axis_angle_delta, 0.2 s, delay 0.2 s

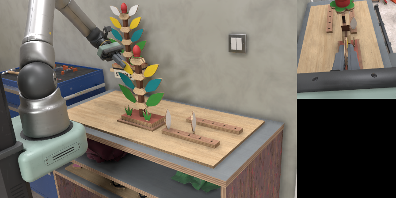R 517 106 261, 0 -82 -57, -100 0 0, 4. Base. Camera -467 -902 593, 70 63 -33, 65 -76 -8

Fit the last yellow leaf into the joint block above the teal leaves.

position: 0.0 -0.6 -0.4; rotation: 0.81 0.43 -0.40 0.1; gripper: 4.6
base: 0.0 0.0 0.0
